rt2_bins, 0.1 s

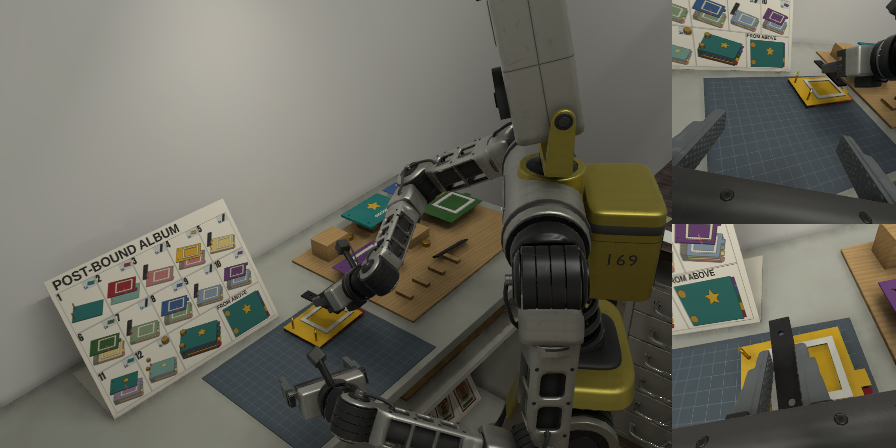R 481 -133 80, 69 -39 -60, -49 -87 0, 23. L 425 147 126, 50 -78 -37, -84 -54 0, 110. Base. Camera 134 1005 973, 22 -83 -51, -97 -21 -8

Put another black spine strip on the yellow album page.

0 136 139 127 128 128 128 233 128 128 128 128 128 128 0 128 128 128
